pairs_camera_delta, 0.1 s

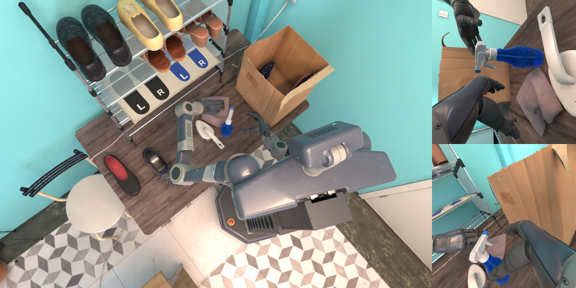R 149 -110 1374, -84 -15 53, 34 -89 29, 94, tips 15 -8 124, 21 101 126, 4 101 125, -13 102 122, -28 101 104. L -24 -201 1458, 6 -37 93, -99 -17 0, 96, tips 15 10 124, 21 -99 126, 4 -104 125, -12 -105 122, -28 -103 103. Base. Camera 1467, 5 -30 -95

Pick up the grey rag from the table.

R: position x=+0 y=+0 z=+0 grip=-1 thumb thumb_x=+0 thumb_y=+0 thumb_z=+0 index index_x=+0 index_y=+0 index_z=+0 middle middle_x=+0 middle_y=+0 middle_z=+0 little little_x=+0 little_y=+0 little_z=+0 | L: position x=+8 y=+11 z=+29 rotation rx=-1.4 ry=-0.3 rz=+0.0 thumb thumb_x=+0 thumb_y=+1 thumb_z=+0 index index_x=+0 index_y=-4 index_z=-2 middle middle_x=+0 middle_y=+0 middle_z=+0 ring ring_x=+0 ring_y=+0 ring_z=+0 little little_x=+0 little_y=+0 little_z=+0
